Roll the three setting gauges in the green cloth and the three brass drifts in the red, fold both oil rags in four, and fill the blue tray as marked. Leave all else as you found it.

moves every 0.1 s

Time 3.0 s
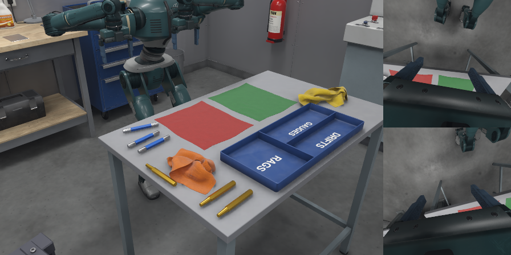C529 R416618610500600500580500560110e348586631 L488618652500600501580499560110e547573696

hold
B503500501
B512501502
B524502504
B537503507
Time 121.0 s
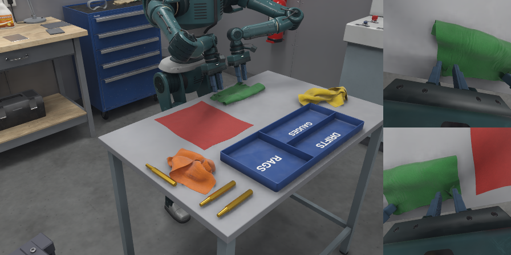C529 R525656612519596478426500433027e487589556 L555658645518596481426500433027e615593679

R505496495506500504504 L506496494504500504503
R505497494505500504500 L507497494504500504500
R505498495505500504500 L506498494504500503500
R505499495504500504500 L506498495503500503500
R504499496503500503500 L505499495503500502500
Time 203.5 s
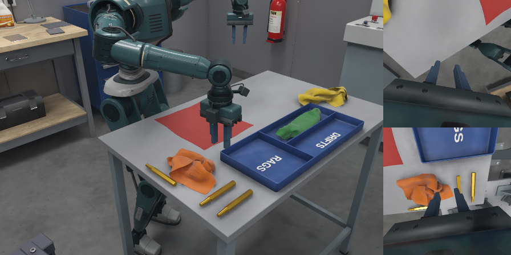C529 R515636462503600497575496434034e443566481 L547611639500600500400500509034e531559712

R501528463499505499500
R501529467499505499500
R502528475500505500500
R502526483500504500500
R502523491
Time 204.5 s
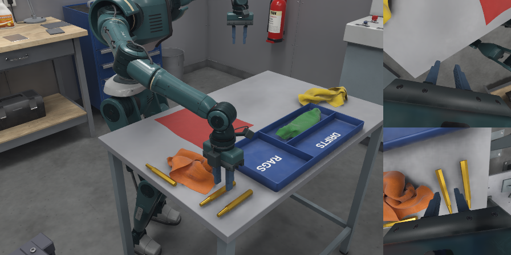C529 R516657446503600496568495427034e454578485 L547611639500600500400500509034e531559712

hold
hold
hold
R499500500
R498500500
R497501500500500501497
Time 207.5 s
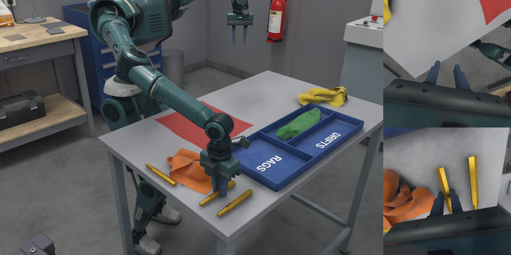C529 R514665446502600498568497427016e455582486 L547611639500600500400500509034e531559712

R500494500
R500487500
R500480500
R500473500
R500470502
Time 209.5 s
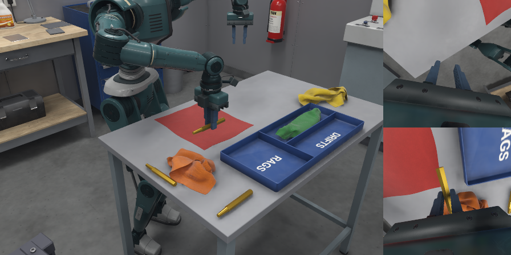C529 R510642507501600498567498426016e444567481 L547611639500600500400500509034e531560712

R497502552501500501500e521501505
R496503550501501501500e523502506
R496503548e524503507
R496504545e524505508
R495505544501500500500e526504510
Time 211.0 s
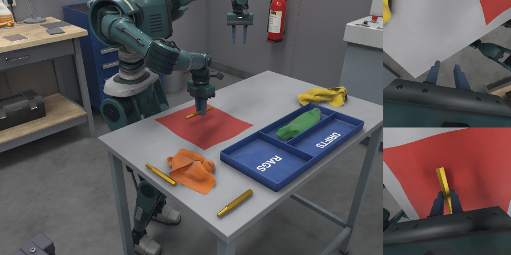C529 R504659560500600500566500425016e475580497 L547611639500600500400500509034e531560712

R500507500
R500504500
hold
hold
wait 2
R500500500
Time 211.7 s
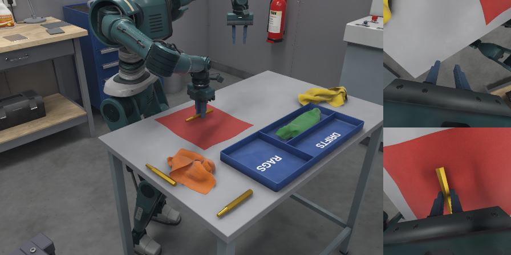C529 R504662560500600500566500425016e475581497 L547611639500600500400500509034e531560712

R500501498500501500500
R501502497
R501503497
R500503498501500500500
R500503499
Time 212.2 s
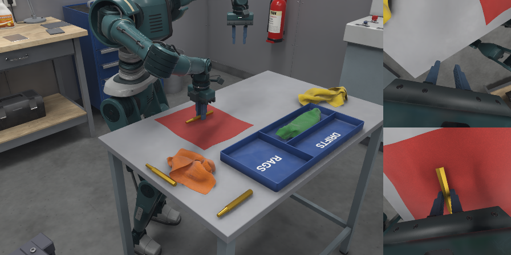C529 R505663559500600501566500425016e474582497 L547611639500600500400500509034e531560712

R500503499
R500503500
hold
R500501500
hold
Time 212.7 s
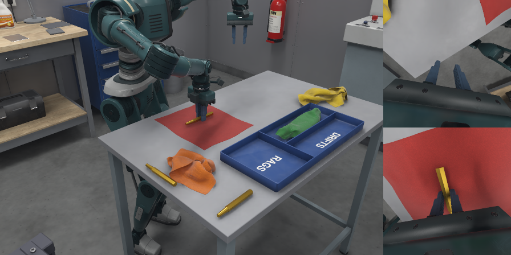C529 R505665559500600500566500425016e474583497 L547611639500600500400500509034e531560712

hold
hold
R500500500500500500510
R500500500500500500508
hold
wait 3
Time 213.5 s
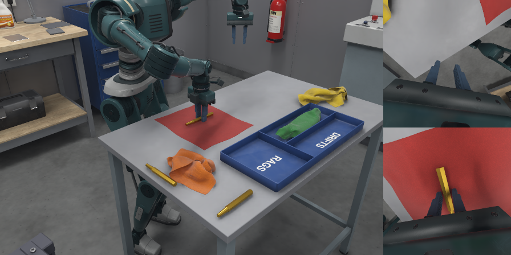C529 R505665559500600501566500425024e474583497 L547611639500600500400500509034e531560712

R500497500
R500493500
R500487500e502488499
R500481499e501485498
R501475495e496485495
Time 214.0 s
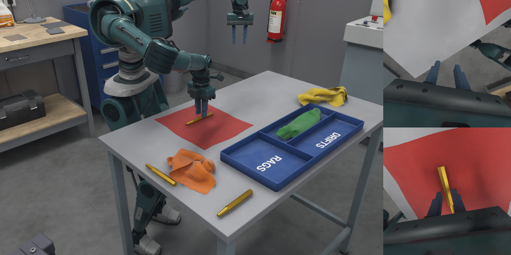C529 R505658559500600501566500425024e474579496 L547611639500600500400500509034e531560712

R501472490500500501503
R504471479
R506473469
R507479463499500499500
R507486462
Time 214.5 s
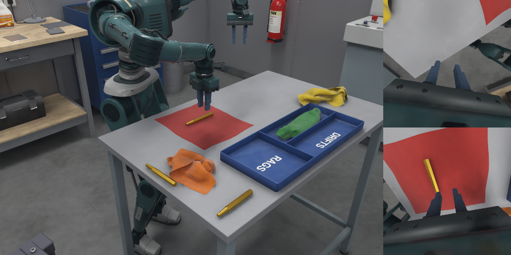C529 R507645545500600500566500425027e465570489 L547611639500600500400500509034e531560712

R507492460498500499500
R507495457498499499503
R506496454498499498500
R506496451498499498500
R506497449498500498500e476495492
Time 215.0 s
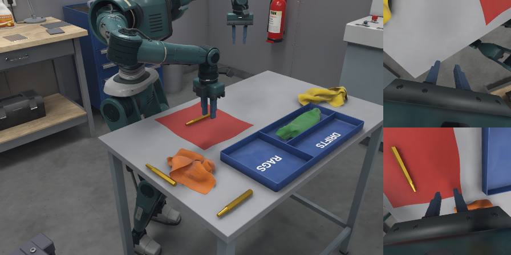C529 R511642522503600497567496426030e451568483 L547611639500600500400500509034e531560712

R506497447497500498500e477495494
R506497445497499498500e480496496
R505498444497499499500e484497497
R505498444498500498500
R506498445498500498503
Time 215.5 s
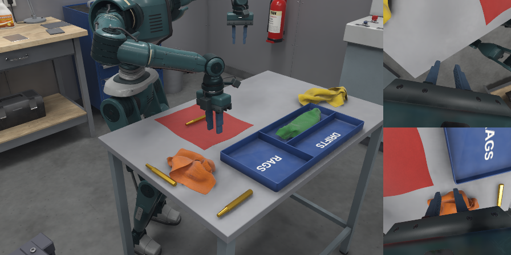C529 R514641493506600494567491426030e441566481 L547611639500600500400500509034e531560712

R506498445497499498500
R506498446497499498500
R506499449497499498500
R507499451
R508499455498500498500
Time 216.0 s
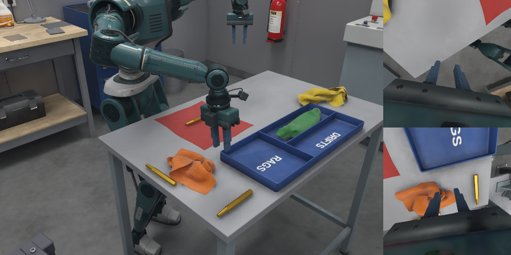C529 R517640466508599490568487427033e440567481 L547611639500600500400500509034e531560712

R508500457497500498500
R508504460497499498500
R508508462
R508516464498500499500
R508522465498500498500
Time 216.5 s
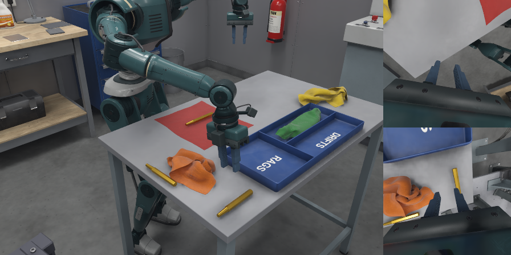C529 R521645447511599487568483428033e448571483 L547611639500600500400500509034e531560712

R508527470498500498500
R507527476498500498500
R506523484
R504518490
R503513495
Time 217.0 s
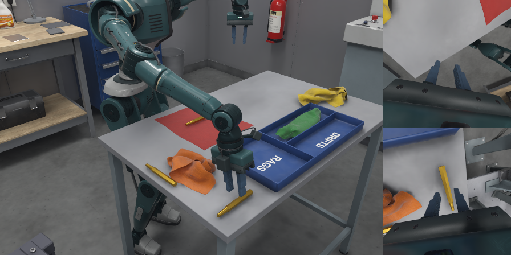C529 R524656437513598486568481429033e460580488 L547611639500600500400500509034e531560712

R502510498
R501506499
R501503500
R500501500
hold
hold
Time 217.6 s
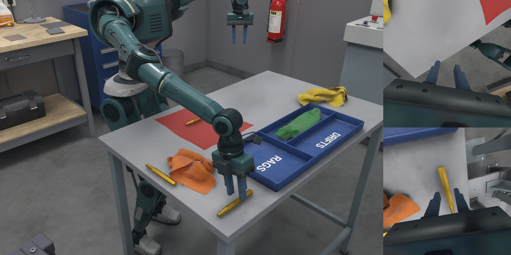C529 R524659437513598486568481429033e462582489 L547611639500600500400500509034e531560712

hold
R500500499
R500501499
R501503499501501501496
R501504498
R501506498501500501495
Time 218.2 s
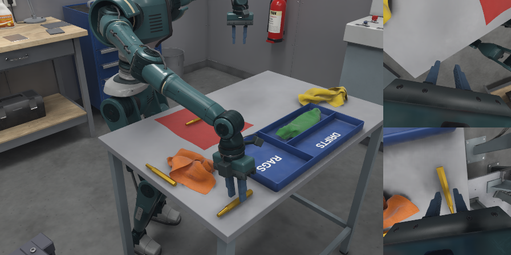C529 R525660436512598486567482428027e465583491 L547611639500600500400500509034e531560712

R499506498501500501500
R500506500501500501500
R500506500
R500507500
R500506499
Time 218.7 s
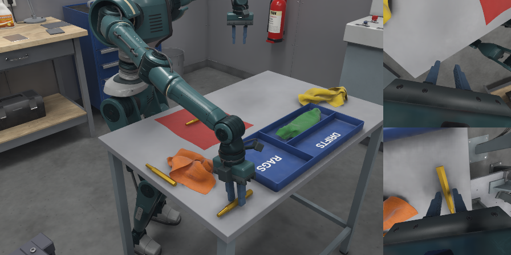C529 R524663436511599488567483428027e469587495 L547611639500600500400500509034e531560712

R501504499e516508513
R501503500e514506512
hold
R500500500e497499498
Re496499497
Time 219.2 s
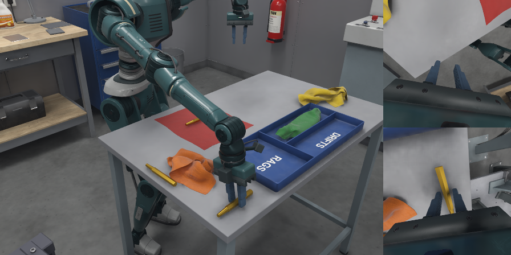C529 R525664435511599487567483428027e473589499 L547612639500600500400500509034e531560712

hold
hold
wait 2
R500500500500500500473
hold
hold
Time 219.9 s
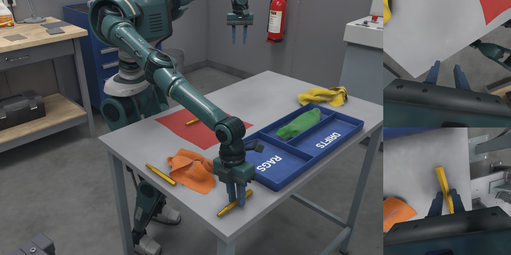C529 R525664435511599488567484428018e473589498 L547611639500600500400500509034e531560712

hold
hold
hold
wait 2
R500497500
R500493501
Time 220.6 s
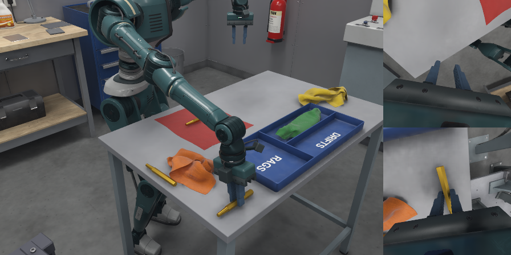C529 R525663436511599487568484428016e472588497 L547612639500600500400500509034e531560712

R499486501
R498480502
R496474505
R495470508
R495466515
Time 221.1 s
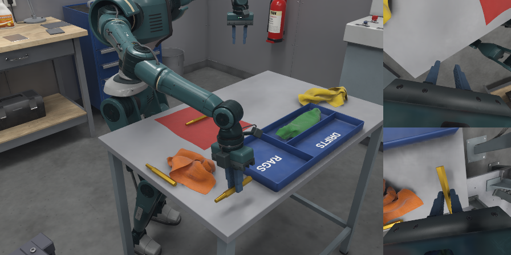C529 R523651438511599487567483428016e459580488 L547611639500600500400500509034e531560712

R497464523
R498469530
R498477534501499501500e480483493
R496488537502500501500
R494496538503500501500
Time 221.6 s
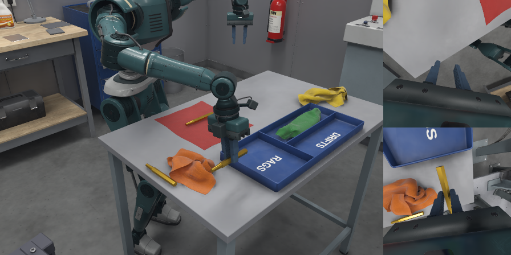C529 R521640454510599488567484428016e447570482 L547611639500600500400500509034e531560712

R492500542503500502500
R492500545502500502500
R491500548502500502500
R490501550503501502500
R490501552503501502500
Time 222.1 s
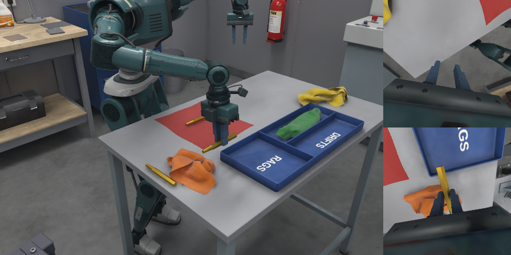C529 R516640478507599492567489427016e440570481 L547611639500600500400500509034e531560712

R489502554503500502500
R488502555503500502500e501498500
R488502556503501502500
R488502555502501502500
R488503555502500502500
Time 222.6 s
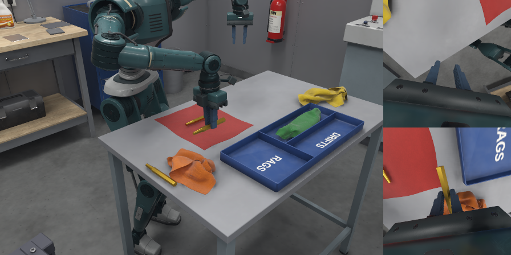C529 R510642506504600495567494426016e441570481 L547611639500600500400500509034e531560712

R488503554503500502500
R489502553503500502500
R490503550503501502500e521503505
R490503548502501502500e525502507
R491503545502500502500
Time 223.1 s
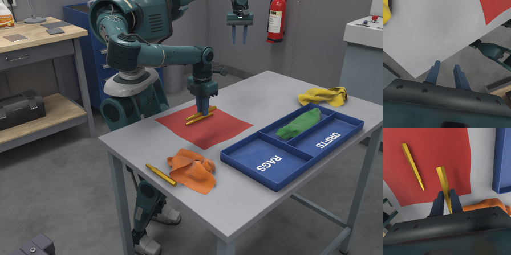C529 R504644533501600499566499425016e450571483 L547611639500600500400500509034e531560712

R492504543
R493507543501500501500 L500500500
R493510544
R493513544
R494515541
